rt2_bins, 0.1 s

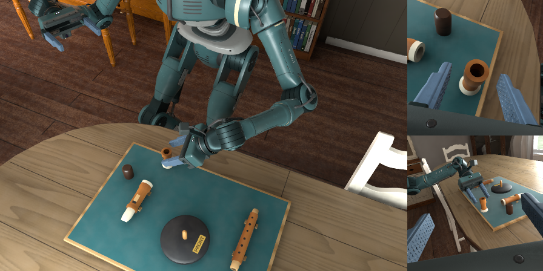R 392 -150 250, 20 98 -7, 98 -19 7, 110. L 469 225 73, 26 -73 -64, -94 -34 0, 58. Base. Camera 870 597 846, -51 -34 -79, -56 83 1

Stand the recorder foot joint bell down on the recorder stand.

0 128 128 128 128 128 128 0 129 125 125 128 128 128 156 128 128 128
